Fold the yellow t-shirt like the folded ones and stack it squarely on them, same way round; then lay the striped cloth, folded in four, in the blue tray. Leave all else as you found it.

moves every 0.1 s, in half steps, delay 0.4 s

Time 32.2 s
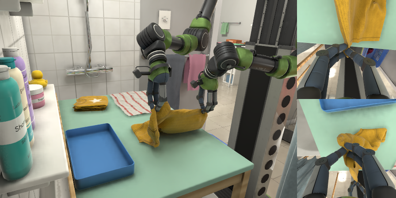C519 R512568410498600494458504591000t500492645i512504646m488505646e559516498 L563582442500600500458500591000t500504645i512493647m488493646e655531444

R522540455504500498500 L521538462
R520540456504500498500 L521538462
R520540456504500498500 L519538463
R519536459504500500500 L519538466
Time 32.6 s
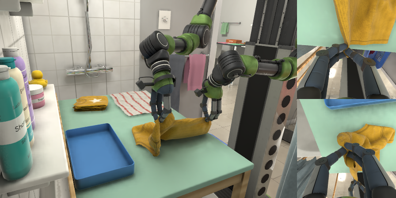C519 R515575403499600497458502591000t500492645i512504646m488505646e558511491 L566589436500600500458500591000t500504645i512493647m488493646e656531446

R516526469 L514528475
hold
hold
hold
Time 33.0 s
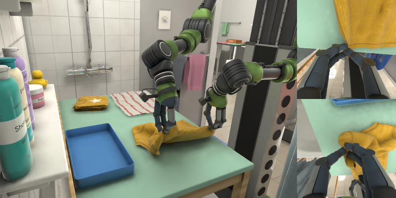C519 R518581396500600499458500591000t500492645i512504646m488505646e556504483 L569595430500600501458500591000t500504645i512493647m488493646e655531448

hold
hold
L501498502500502500500
R501496502e497504499
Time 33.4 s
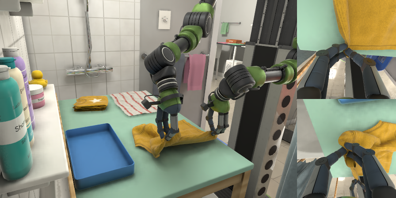C519 R519583393499600500458499591000t500492645i512504646m488505646e555500480 L570597428500600500458500591000t500504645i512493647m488493646e655531448

Re499514503 Le500512500
Re503530505 Le503522501
Re505542509 L502498504e503532501
Re505552509 Le503540501
Re505558509 Le503546501
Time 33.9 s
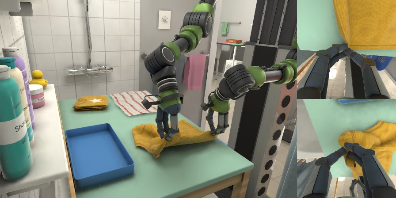C519 R519583393499600500458500591000t500492645i512504646m488505646e555501480 L570597428500600500459500591000t500504645i512493647m488493646e655531448

Re505562509 Le500552500
Re504564507 Le500556500
Re501564506 Le497558499
Re500562504 Le496558497
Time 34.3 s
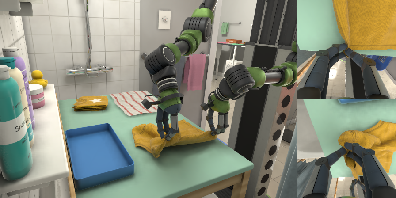C519 R519583393499600500458500591000t500492645i512504646m488505646e556509482 L570597428500600500459500591000t500504645i512493647m488493646e655536448

Re499558503 Le495558498
Re498556501 Le494558496
Re497552499 Le494556496
Re496546497 Le494552496
